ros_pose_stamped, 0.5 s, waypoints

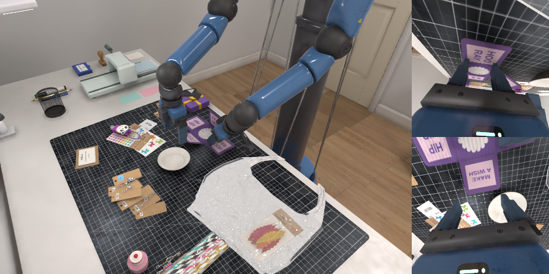R 522 -96 64, 0 0 -100, 8 100 0, 89. L 398 -14 19, -5 -58 -82, 100 -9 0, 50. Base. Camera 932 541 691, -50 -57 -65, -75 66 -1
right_pose: {position: {x: 0.5215, y: -0.0959, z: 0.0638}, orientation: {x: -0.042, y: -0.999, z: -0.002, w: 0.002}}
right_gripper: {position: 0.0888}
left_pose: {position: {x: 0.3976, y: -0.0144, z: 0.0190}, orientation: {x: 0.704, y: 0.642, z: -0.223, w: 0.206}}
left_gripper: {position: 0.0499}
base: {forward: 0.0000, left: 0.0000, turn_left: 0.000}

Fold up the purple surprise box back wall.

right_pose: {position: {x: 0.5045, y: -0.0947, z: 0.0558}, orientation: {x: -0.041, y: -0.999, z: -0.002, w: -0.002}}
right_gripper: {position: 0.0328}
left_pose: {position: {x: 0.3951, y: -0.0133, z: 0.0129}, orientation: {x: 0.704, y: 0.644, z: -0.221, w: 0.203}}
left_gripper: {position: 0.0500}
